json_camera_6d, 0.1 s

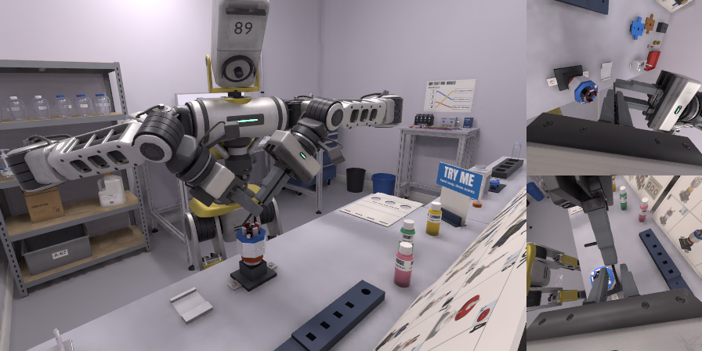R -23 59 535, 64 56 52, 48 23 -84, 22. L 1 41 544, -59 80 -12, -64 -56 -52, 3. Base. Camera 394, -4 -96 -28
{"right": {"position": [-0.023, 0.059, 0.535], "rotation": [0.592, -0.797, 0.123, 0.484, 0.228, -0.845], "gripper": 0.022}, "left": {"position": [0.001, 0.041, 0.544], "rotation": [0.484, 0.228, -0.845, -0.644, -0.561, -0.520], "gripper": 0.003}, "base": [0.000, 0.000, 0.000]}

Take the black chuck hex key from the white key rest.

{"right": {"position": [-0.034, 0.050, 0.526], "rotation": [0.590, -0.798, 0.122, 0.484, 0.228, -0.845], "gripper": 0.022}, "left": {"position": [0.004, 0.038, 0.545], "rotation": [0.492, 0.234, -0.839, -0.641, -0.555, -0.530], "gripper": 0.000}, "base": [0.000, 0.000, 0.000]}
